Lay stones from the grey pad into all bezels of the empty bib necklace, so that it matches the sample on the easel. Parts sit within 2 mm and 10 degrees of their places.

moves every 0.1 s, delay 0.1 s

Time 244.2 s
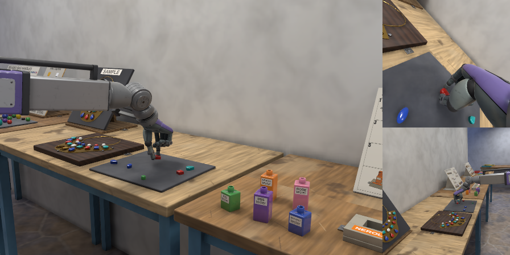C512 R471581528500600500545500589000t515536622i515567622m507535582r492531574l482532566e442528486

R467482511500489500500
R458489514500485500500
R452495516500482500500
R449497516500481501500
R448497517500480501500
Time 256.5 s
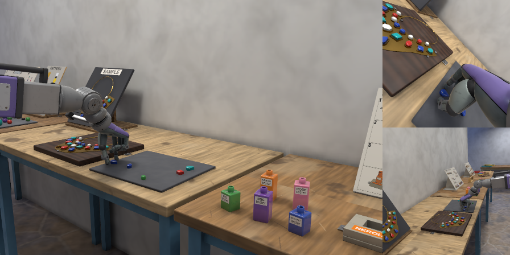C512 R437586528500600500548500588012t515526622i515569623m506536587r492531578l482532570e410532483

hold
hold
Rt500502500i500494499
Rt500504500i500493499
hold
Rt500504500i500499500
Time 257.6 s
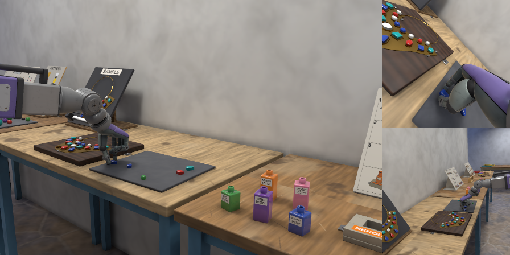C512 R436586528500600500548500588003t515532622i516563622m506536587r492531578l482532570e410532483

Rt500503499i500498500m500499499r500500498l500500499
Rm500499497r500499497l501500498
Rm500499496r500499496l501500498
Rt500504499m500499497l501499498
hold
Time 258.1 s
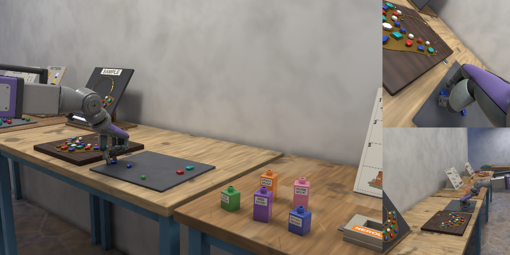C512 R436586528500600500548500588002t515532622i516562622m506535583r492531575l482532568e410532483

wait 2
R500498500
R500494500
R500488499
R498481500
R495477502
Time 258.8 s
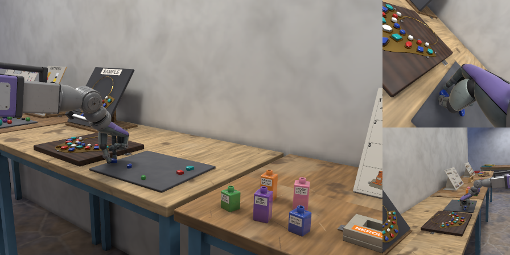C512 R436584528500600500548500588001t515533622i516562622m506535583r492531575l482531567e410530483

R486477509500496500500
R477480515500491500500
R466486522500486500500
R459491526500482500500
R456495528501480500500
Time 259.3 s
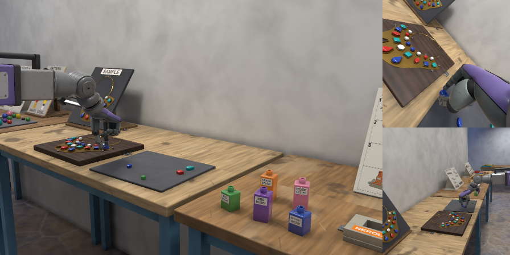C512 R428574534500600500538500593001t515533622i516562622m506535583r492531575l482531567e405522487

R454497529501479500500
R454499530500479501500
R454500530500479501500
R454501530500479501500
R456502528501479501500
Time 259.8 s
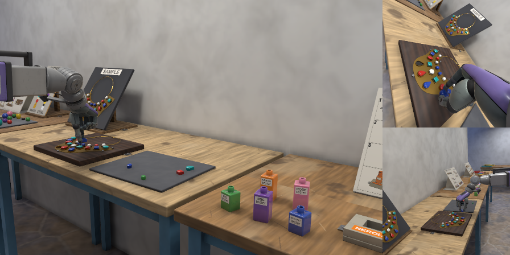C512 R405573549501600500503500600001t515533622i516562622m506535583r492531575l482531567e394521500

R460503525501479501500
R464503523501479501500
R472506518500479501500t501503499m500500499r500500498l501500500
R479510513500480501500
R488512507500483501500
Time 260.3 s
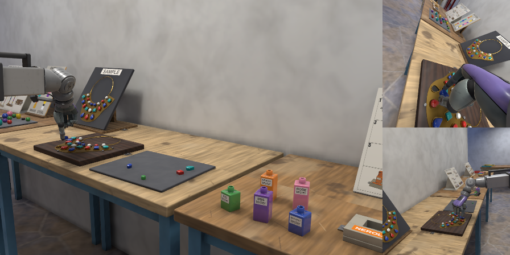C512 R385575562501600500467500594001t515533622i516562622m506535583r492531575l483531567e387523514

R496511502501488501500
R500507500501493501500
hold
hold
hold
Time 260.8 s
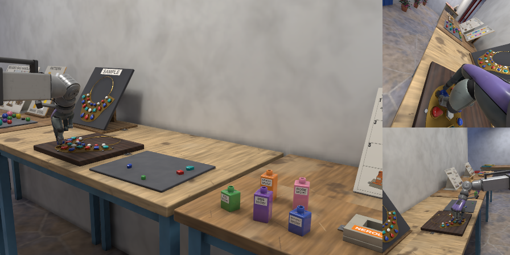C512 R382579564500600501450499586001t515533622i516562622m506535582r492531574l483531567e389527519

hold
Rt500502500i501498500
Rt499499501i500499500m500501505r499501504l499501504
Rt499502501i500496499
Rt499504500i500495499
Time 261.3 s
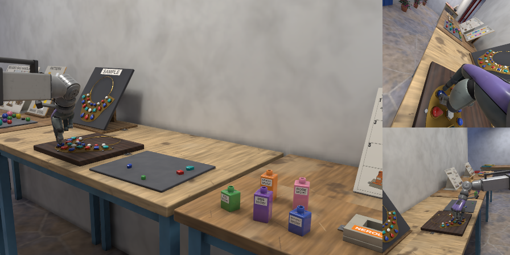C512 R382579564500600501450499586000t515536622i516560622m506535583r492531575l482531567e389527519

Rt500505500m500501501
Rt500505500l501501501
Rt500505500i500497499
Rt500502499i500499500
R501498499t500500499i500501500
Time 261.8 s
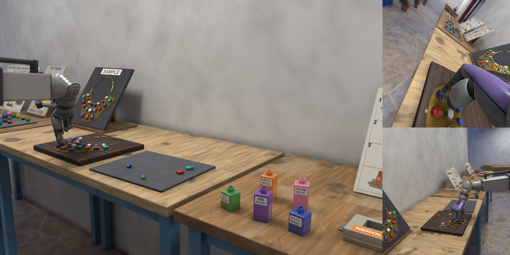C512 R382579564500600500450499586000t515540623i517554620m506537587r491532579l482532571e389527519

R501497498t500494500i499508502
R502495498t500487500i498514502
R503494498t500486500i498515502
R503494498
R503494498
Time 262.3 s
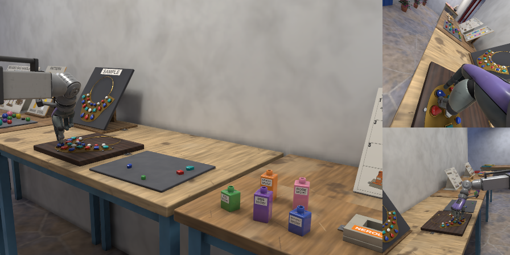C512 R383578564500600501450499586011t515527622i515569623m506537587r491532579l482532571e390526519

hold
R501497499
hold
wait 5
R500500499500508500500
R500501498500516500500
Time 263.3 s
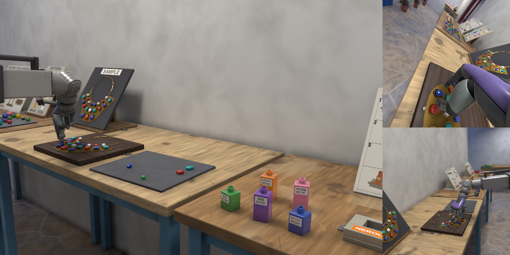C512 R383577564500600500450499586014t515524622i515571623m506537587r491532579l482532571e390525518

R499501498500520500500
R499501498501520500500
R499501499501520500500
R499501499500520500500
R499501499500520499500
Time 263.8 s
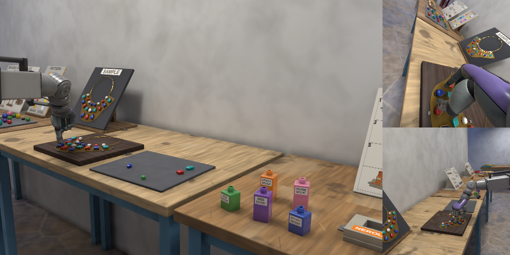C512 R383578564499600501479499598015t515524622i515571623m506537587r491532579l482532571e383526513

R499501498500518499500
R500503498500512500500
R500505499
R500505499
R500503499
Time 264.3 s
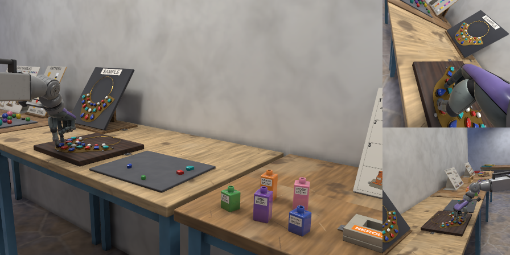C512 R383580563499600500505500600015t515524622i515571623m506537587r491532579l482532571e377527512

R500501498
R499500496
R499499495
R499499496
R500499497
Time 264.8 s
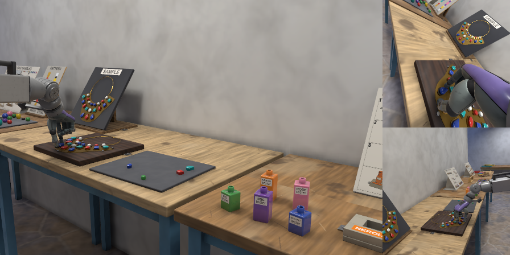C512 R382581563500600500504500600015t515524622i515571623m506537587r491532579l482532571e376528511

R500499497
R500499497
R500499497
hold
hold
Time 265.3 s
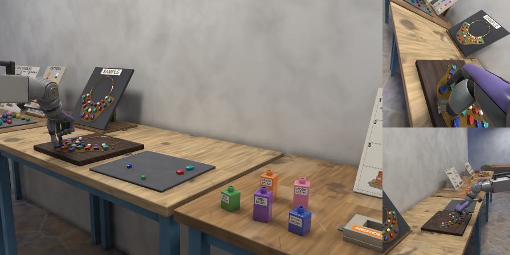C512 R382581561500600500504500600015t515524622i515571623m506537587r491532579l482532571e376528510

R500498500
R499497501
R499494502
R500492501
R502490501
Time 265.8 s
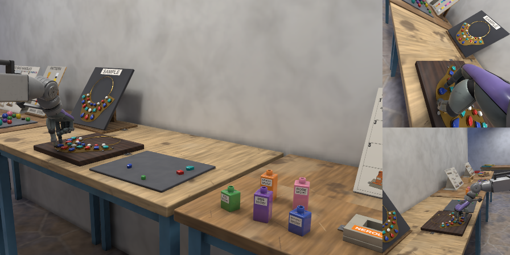C512 R382580562500600500504500600015t515524622i515571623m506537587r491532579l482532571e376527510

R503491501
R503493502
R503495502
hold
hold
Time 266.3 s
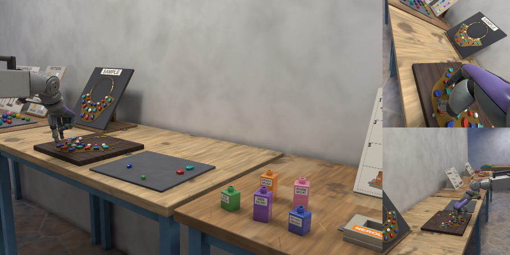C512 R383576563500600500504500600015t515524622i515571623m506537587r491532579l482532571e377524511

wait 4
R500495499t500499500
R500490499t500496500i500504500
R501484499t500492500i500508500
R501480498t500492500i500508500
R502476495500504500500
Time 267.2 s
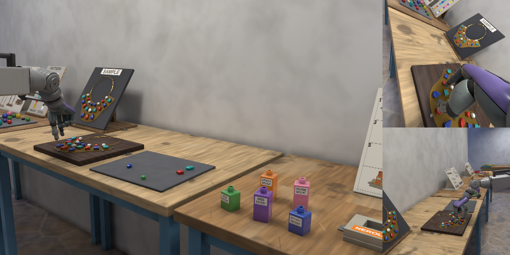C512 R383573563500600500504500600020t515521622i515575623m506537587r491532579l482532571e377521511

R505474491500508500500
R509474483500512500500
R513475476500516499500
R515478470500518499500
R516481469500519500500
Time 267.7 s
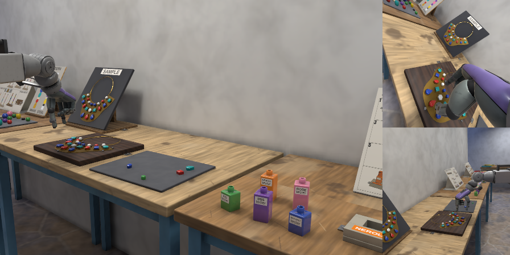C512 R386561557500600501520499598028t515515622i515580623m506537587r491532579l482532571e375511505

R516484471500519500500
R515486474500519500500
R512488478500518500500
R510489482499518500500
R507492486499515499500
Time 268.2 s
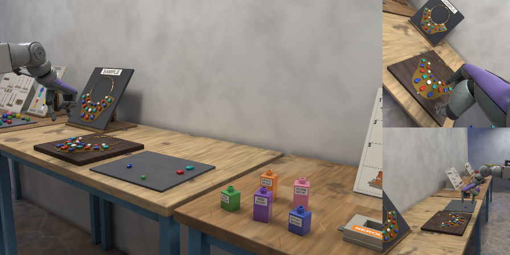C512 R393553544500600501551499586028t515515622i515580623m506537587r491532579l482532571e373505494

R506495490499511499500
R504497494500506499500
hold
R500499499
hold
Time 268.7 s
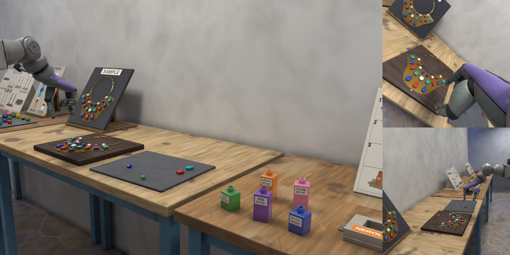C512 R396550540501600501564499576028t515515622i515580623m506537587r491532579l482532571e371503492

hold
hold
hold
hold
hold
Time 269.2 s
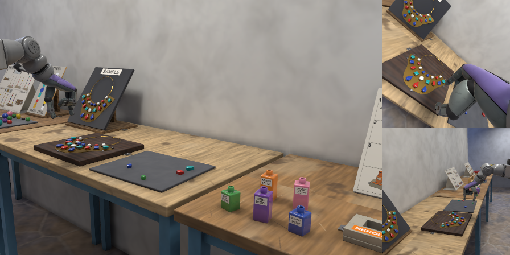C512 R396550540501600501564499577028t515515622i515580623m506537587r491532579l482532571e371503492

hold
hold
hold
hold
hold
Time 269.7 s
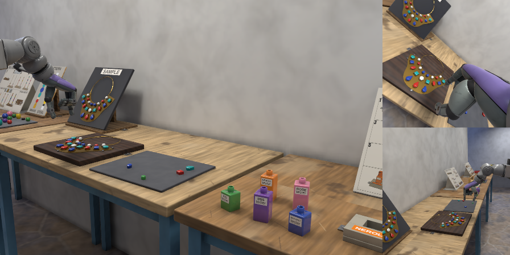C512 R396550540501600501564499577028t515515622i515580623m506537587r491532579l482532571e371503492

done
